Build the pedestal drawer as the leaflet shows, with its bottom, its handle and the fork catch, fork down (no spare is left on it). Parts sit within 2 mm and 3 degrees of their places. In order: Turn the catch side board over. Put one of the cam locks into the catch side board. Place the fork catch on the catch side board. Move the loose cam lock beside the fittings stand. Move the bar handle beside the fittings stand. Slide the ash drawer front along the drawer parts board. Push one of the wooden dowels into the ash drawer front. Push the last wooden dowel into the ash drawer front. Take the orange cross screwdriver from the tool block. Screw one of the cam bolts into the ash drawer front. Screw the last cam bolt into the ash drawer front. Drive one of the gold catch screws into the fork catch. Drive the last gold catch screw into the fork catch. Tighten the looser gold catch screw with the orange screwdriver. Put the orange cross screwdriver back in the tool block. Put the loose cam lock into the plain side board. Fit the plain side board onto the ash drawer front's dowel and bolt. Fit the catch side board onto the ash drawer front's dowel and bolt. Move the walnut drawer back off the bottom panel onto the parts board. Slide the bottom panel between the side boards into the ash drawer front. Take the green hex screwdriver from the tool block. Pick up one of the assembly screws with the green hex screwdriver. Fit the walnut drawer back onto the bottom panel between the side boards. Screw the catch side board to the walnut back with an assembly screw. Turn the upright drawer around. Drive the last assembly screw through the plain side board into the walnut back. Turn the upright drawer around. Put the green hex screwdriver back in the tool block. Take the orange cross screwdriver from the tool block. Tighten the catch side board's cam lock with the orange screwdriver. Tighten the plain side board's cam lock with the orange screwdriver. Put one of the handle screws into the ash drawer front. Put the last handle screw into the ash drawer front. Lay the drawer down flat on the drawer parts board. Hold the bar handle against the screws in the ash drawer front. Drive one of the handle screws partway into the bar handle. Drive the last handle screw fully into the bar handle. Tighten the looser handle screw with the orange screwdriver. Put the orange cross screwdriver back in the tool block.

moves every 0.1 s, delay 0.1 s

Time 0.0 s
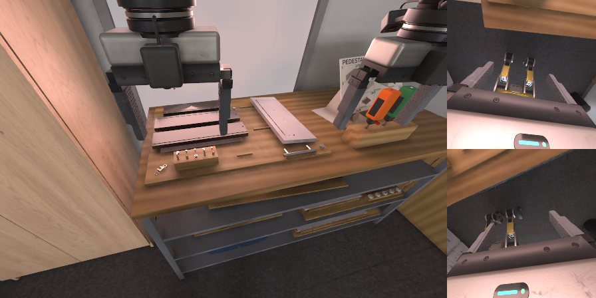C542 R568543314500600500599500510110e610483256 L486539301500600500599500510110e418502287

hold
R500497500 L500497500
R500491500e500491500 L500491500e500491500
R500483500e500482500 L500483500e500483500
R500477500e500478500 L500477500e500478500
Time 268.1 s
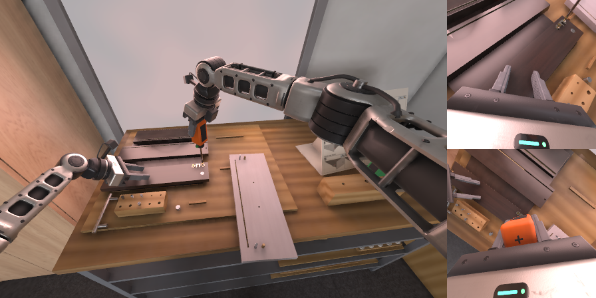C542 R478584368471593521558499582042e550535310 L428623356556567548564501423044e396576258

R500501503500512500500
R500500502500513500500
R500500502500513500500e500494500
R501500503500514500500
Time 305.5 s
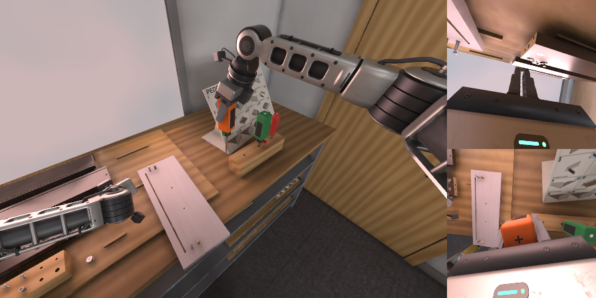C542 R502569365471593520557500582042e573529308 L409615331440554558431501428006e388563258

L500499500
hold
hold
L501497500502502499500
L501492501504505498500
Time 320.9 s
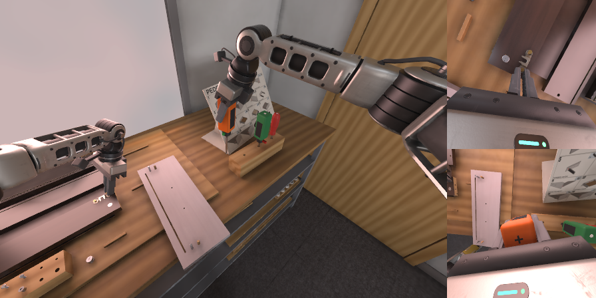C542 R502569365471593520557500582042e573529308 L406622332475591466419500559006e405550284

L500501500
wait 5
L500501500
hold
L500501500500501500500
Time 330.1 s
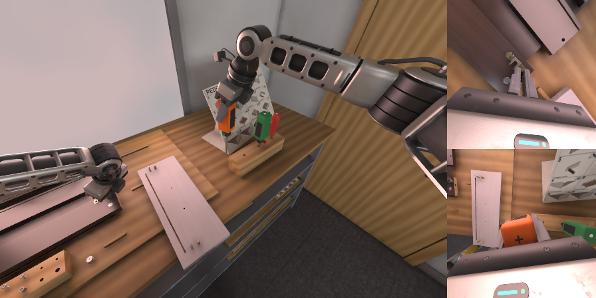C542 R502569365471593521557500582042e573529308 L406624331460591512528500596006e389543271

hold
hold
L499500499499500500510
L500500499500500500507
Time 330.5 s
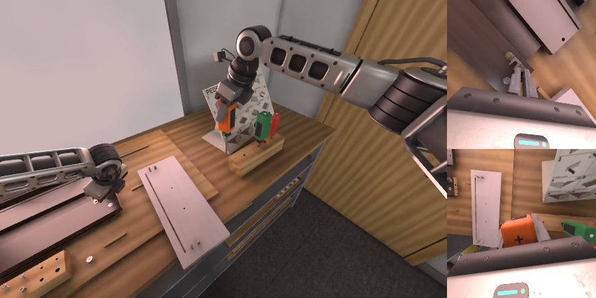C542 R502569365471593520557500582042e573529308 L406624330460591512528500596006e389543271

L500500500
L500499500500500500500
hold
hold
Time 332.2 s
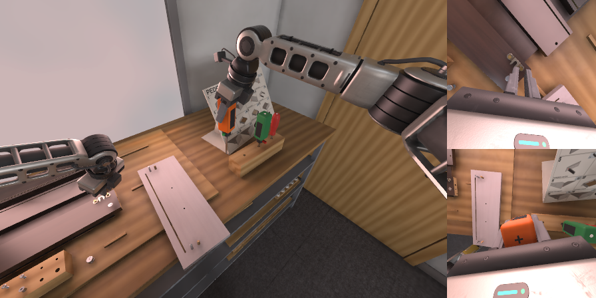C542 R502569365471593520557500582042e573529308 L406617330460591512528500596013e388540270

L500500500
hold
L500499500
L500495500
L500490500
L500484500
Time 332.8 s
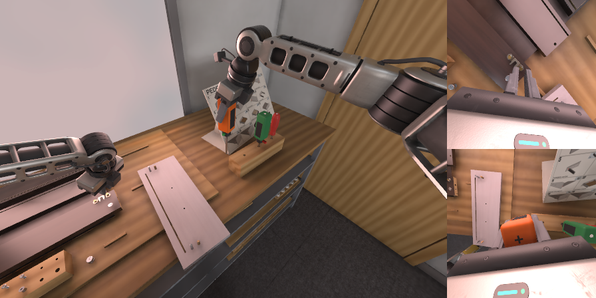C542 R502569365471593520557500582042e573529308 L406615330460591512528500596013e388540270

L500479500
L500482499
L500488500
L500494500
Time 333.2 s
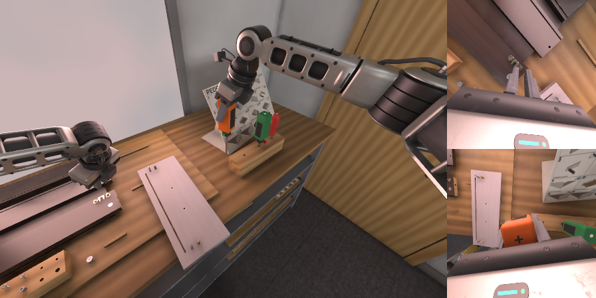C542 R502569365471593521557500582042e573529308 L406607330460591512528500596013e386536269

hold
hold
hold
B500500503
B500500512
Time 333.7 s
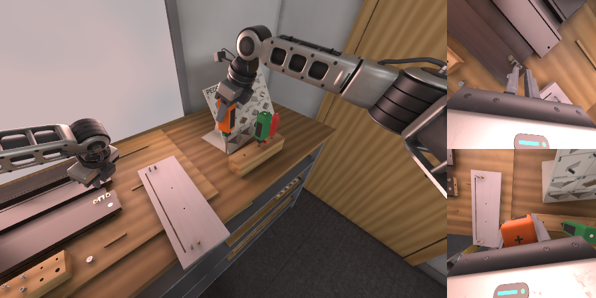C542 R502569365471593520557500582042e573529308 L406606330460591512528500596013e386536269

B500500524
R498499499 L498500499 B500500537
B500500548
L499500499 B500500558
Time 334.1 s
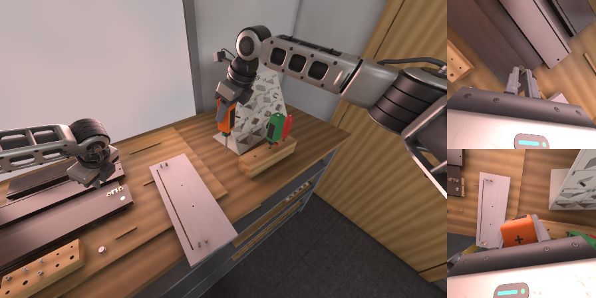C542 R501569365471593520557500582042e573529308 L406606330460591512528500596013e386536268

R499499500 B500500565
L499500499500499500500 B500500571
B500500574
B500500575
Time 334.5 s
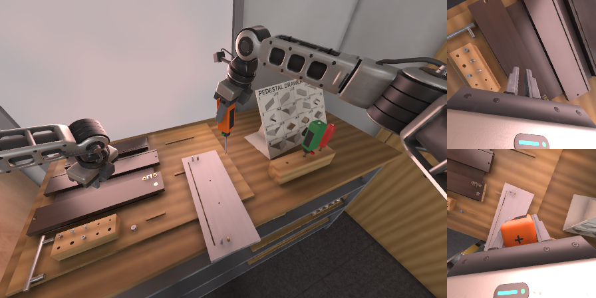C542 R501569365471593520557500582042e572529308 L406606330460591511527500596013e386536268

B500500573
B500500570
B500500565
B500500557
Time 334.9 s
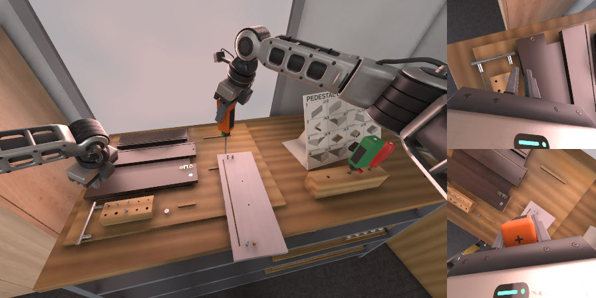C542 R501569365471593520557500582042e573529308 L406607330460591511527500596013e386536268

L501500500 B500500547
B500500536
R502499500 B500500524
L501499501 B500500512
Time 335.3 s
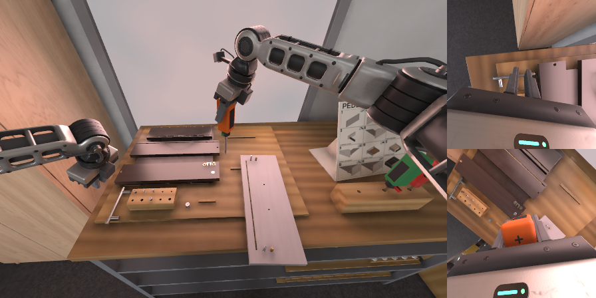C542 R501569365471593521557500582042e573529308 L406607330460591511527500596013e386536269

R502499500 L502499501500501500500
hold
L500500500
hold
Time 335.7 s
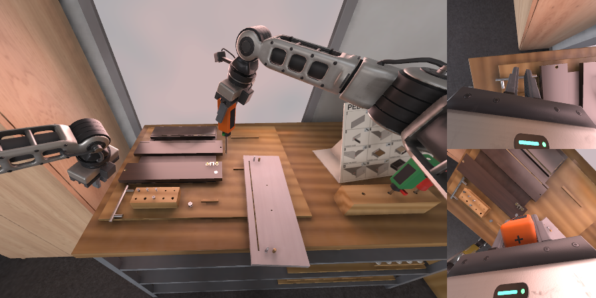C542 R502569365471593520557500582042e573529308 L406606330460591512528500596013e386536269

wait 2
R498501501500502500500 L502500502500503500531
R495503503500505500500 L505501505500506500500
R492507505500510500500 L510502509499511500500
R489510507500513500500 L513503513499515499500
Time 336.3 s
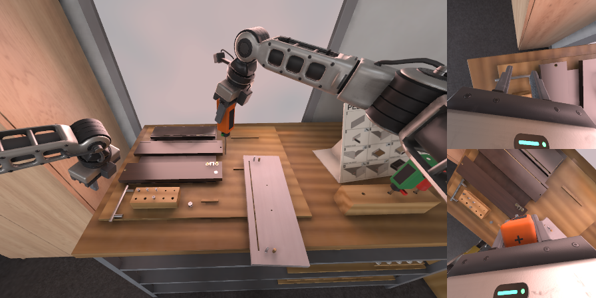C542 R501570366471593521560500580042e572529309 L407607332461591514532500595044e387536269

R489513508500514500500 L514503515499517499500
R491514507501512500500 L514503515499517499500
R494515504501508500500 L516504515499518499500
R497515501 L516504515500518499500
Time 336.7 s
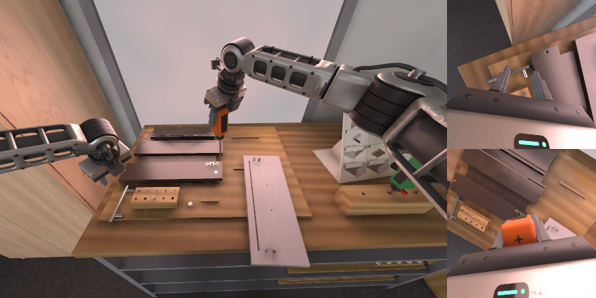C542 R496577369477593527575499566042e565532309 L414608339467592522557501582044e390537273

R499511500500501500500 L516504515500518499500
R500507500 L516503515499518499500
L516503515499518500500
L516503515499518499500
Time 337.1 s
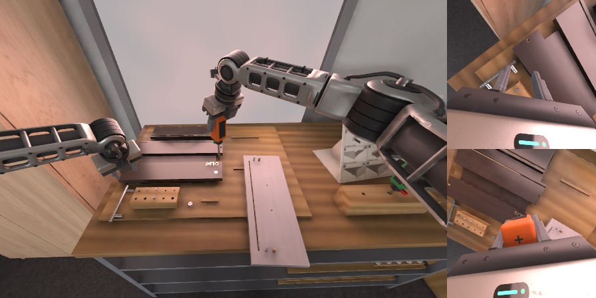C542 R495582369477593528576499565042e565534310 L421610345475592529578501563044e393538276

R500499499 L516504514499517499500
L516503514500517499500
L516503514500518499500
L516503514499518499500
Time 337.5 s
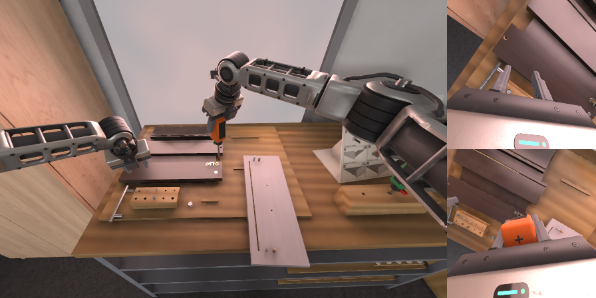C542 R495582369477593528576499565042e565534310 L427611351483593533590501543044e395539278

L516503514499518500500
L516504514499518500500
L516505513499517499500
L515508512500516499500
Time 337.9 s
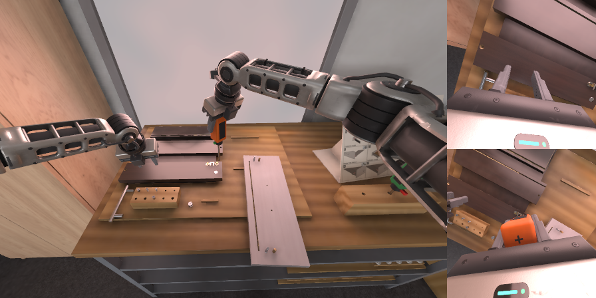C542 R495582369477593528576499565042e565534310 L434613357493594535599501517044e399540282

L511515509500512499500
L506522506500508500500
L503523502500504500500
L501520500
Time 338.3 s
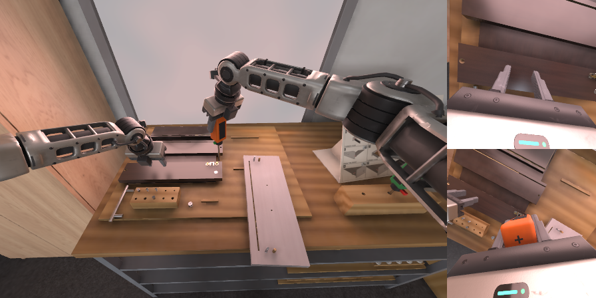C542 R495582369477593528576499565042e565534310 L440620361501594534600500498044e404544284

L500516500
L500513500
R500500501 L499516499
L499517498
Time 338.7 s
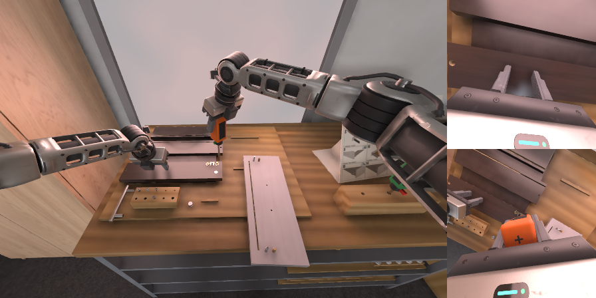C541 R495581369477593528576499565042e565534310 L440624363501593536600500497044e405547286

L499518498
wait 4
R499501504
R499501505
hold
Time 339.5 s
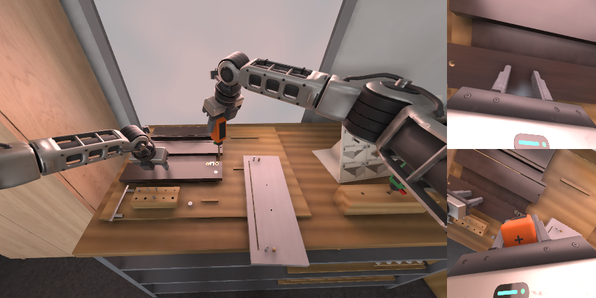C541 R495582370477593528576499565042e564534310 L440624363501593536600500496044e405547286

R499501503
hold
hold
R498502503
R497503503
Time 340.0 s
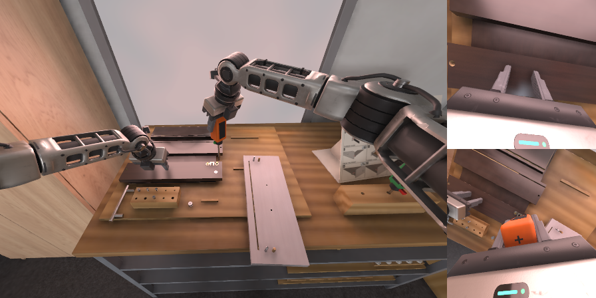C541 R495582370477593528576499565042e564534311 L440624363501593536600500496044e405547286

R495504502499500501500
R494505502
R495505503
R498506503
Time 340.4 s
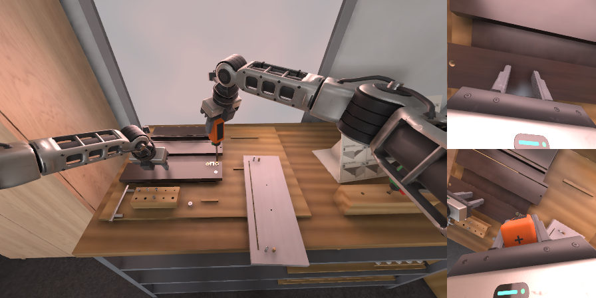C541 R493583370476593528576500565042e563535311 L440624363501593536600500496044e405547286

R500506502
R501507501
R501509501
R501511501
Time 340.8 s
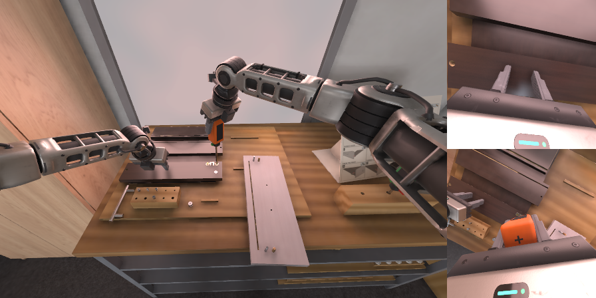C541 R493584371476593528576500565042e562536311 L440624363501593536600500496044e405547286

R501512501
R501513501
hold
R500514501
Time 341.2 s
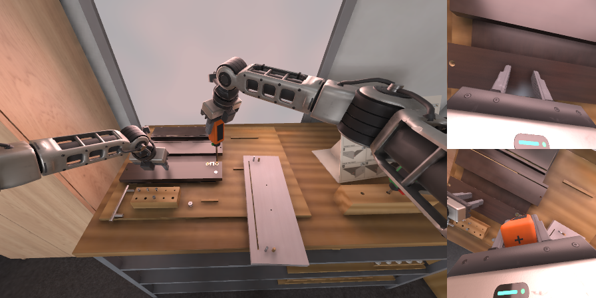C541 R494584371476593529576499565042e563536311 L440624363501593536600500496044e405547286

hold
R499515501
R499516500
hold
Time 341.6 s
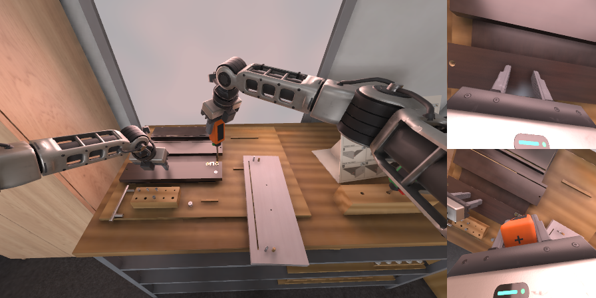C541 R494585371477593529576498565042e563536311 L440624363501593536600500496044e405547286

hold
hold
hold
hold
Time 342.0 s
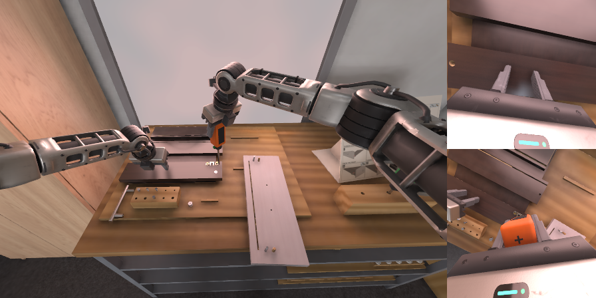C541 R494587370478594528576499565042e563537311 L440624363501593536600500496044e405547286

hold
hold
hold
hold
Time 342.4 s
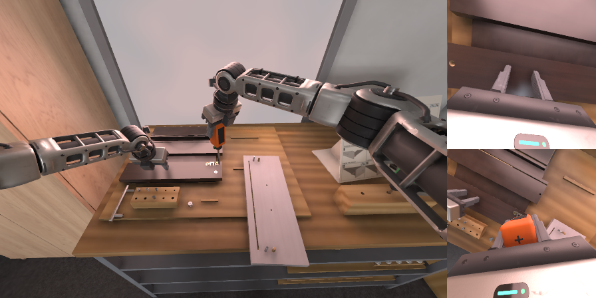C541 R494587370478594528576499565042e563537311 L440624363501593536600500496044e405547286

hold
hold
hold
hold
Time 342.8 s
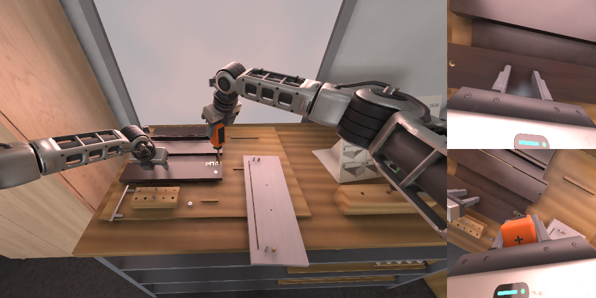C541 R494587370478594528576499565042e563537311 L440624363501593536600500496044e405547286

hold
hold
hold
hold
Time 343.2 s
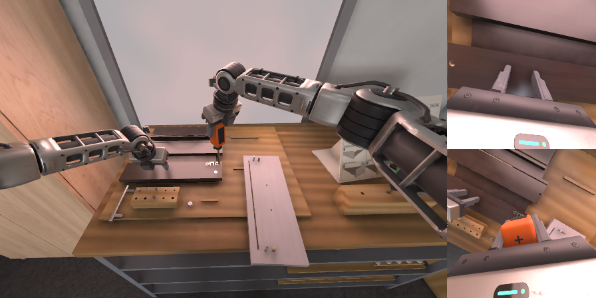C541 R494587370478594528576499565042e562537311 L440624363501593536600500496044e405547286

hold
hold
hold
hold
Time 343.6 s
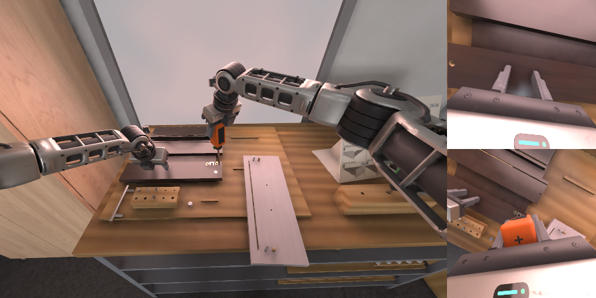C541 R494587370478594528576499565042e562537311 L440624363501593536600500496044e405547286

hold
hold
R497502503
R498501503
R500500503
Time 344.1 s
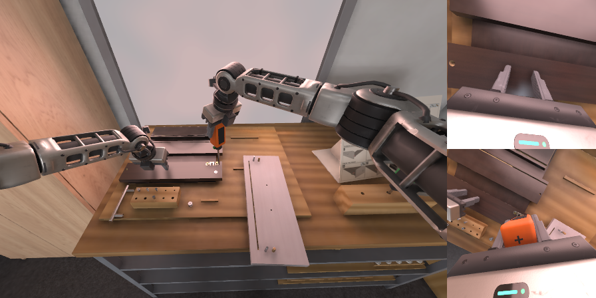C541 R495587370478594527576499565042e563537311 L440624363501593536600500496044e405547286

R501498503
R500494503
R500492503
R499492503
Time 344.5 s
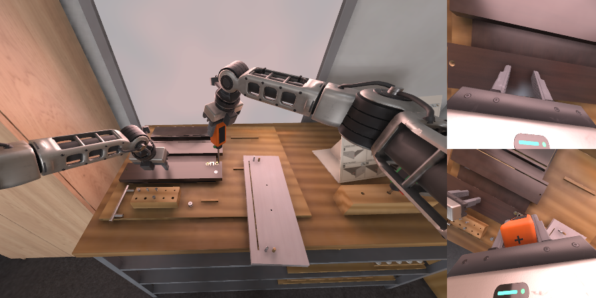C541 R495586370476593528576500565042e564537310 L440624363501593536600500496044e405547286

R497494503e497492501
R495497503
R495499503
R496501502
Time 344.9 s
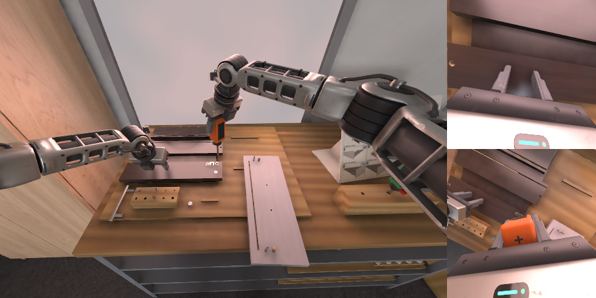C541 R494583371476593528576500565042e562534311 L440624363501593536600500496044e405547286

hold
R498502502
R499502502
hold
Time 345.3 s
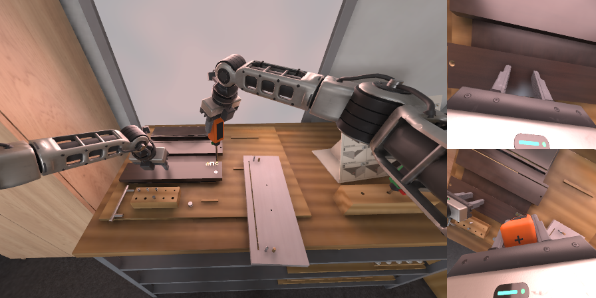C541 R493583371476593528576500565042e562534311 L440624363501593536600500496044e405547286

hold
hold
hold
R499502502
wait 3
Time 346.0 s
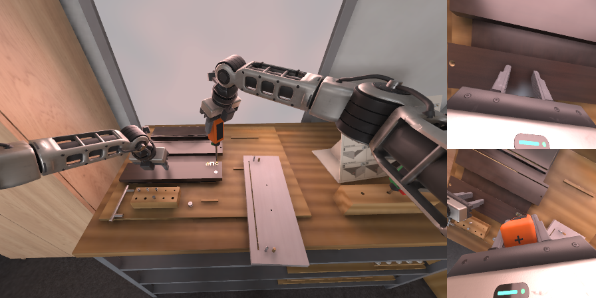C541 R493583371476593528576500565042e562535311 L440624363501593536600500496044e405547286

hold
R500502502
hold
R500503502
R499503502
R499503502
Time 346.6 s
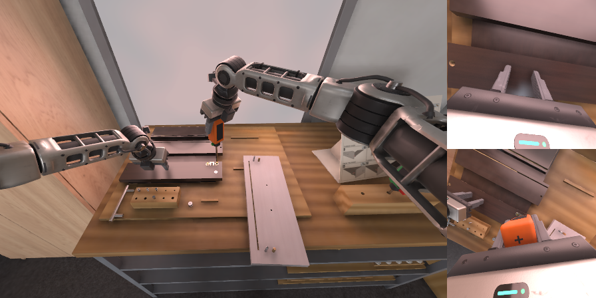C541 R493584370476593528576500565042e562535311 L440624363501593536600500496044e405547286

R499503502
R499504503
hold
hold
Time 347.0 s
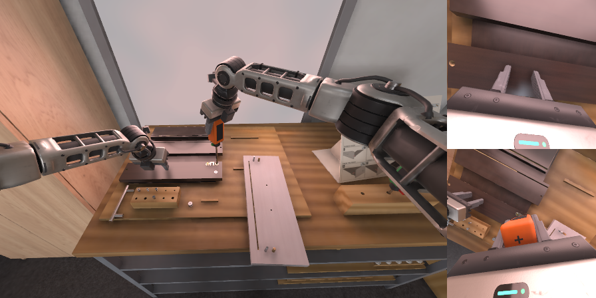C541 R493584371476593527576500565042e562535311 L440624363501593536600500496044e405547286

hold
hold
R500503502
R500501502
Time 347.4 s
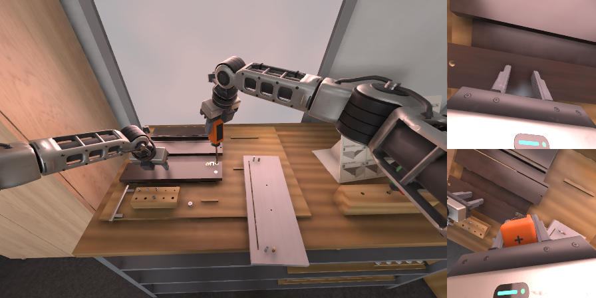C541 R493584371476593527576500565042e562535311 L440624363501593536600500496044e405547286

R499501503
hold
hold
R499501503
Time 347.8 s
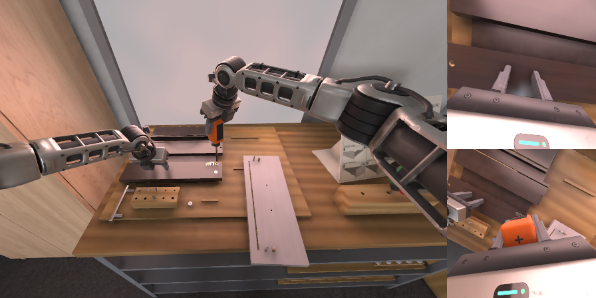C541 R493584371476593527576500565042e562535311 L440624363501593536600500496044e405547286

R499502503
R499503503
R499504503
hold
R499505503
hold
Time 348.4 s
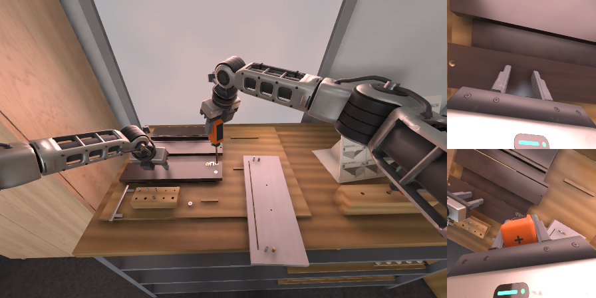C541 R493584371476593527576500565042e562535311 L440624363501593536600500496044e405547286

hold
hold
L499518498
hold
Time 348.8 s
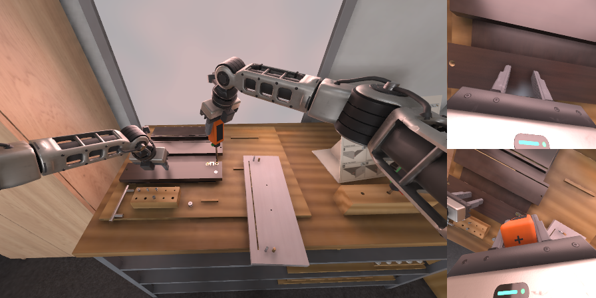C541 R493585371477593527576500565042e562535311 L440624363501593536600500496044e405547286

hold
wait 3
R500503502
R500504501
hold
